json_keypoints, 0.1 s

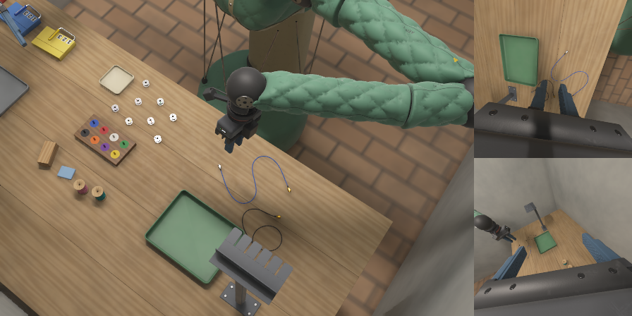R 832 54 1302, 10 89 -44, 99 -14 -5, 110. L 524 432 1027, 21 2 -98, -98 -7 -21, 24. Camera 891 831 2120, -29 -30 -91, -73 69 0
{"right": {"points": [819.6, -52.9, 1355.0, 767.8, 63.2, 1305.2, 896.3, 44.8, 1298.3]}, "left": {"points": [498.8, 429.6, 1144.0, 502.3, 430.8, 1022.0, 544.9, 433.7, 1031.1]}}

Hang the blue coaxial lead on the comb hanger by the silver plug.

{"right": {"points": [819.6, -52.7, 1355.2, 767.9, 63.4, 1305.5, 896.4, 45.0, 1298.7]}, "left": {"points": [504.1, 407.9, 1102.5, 500.8, 412.0, 980.6, 543.7, 407.9, 987.1]}}
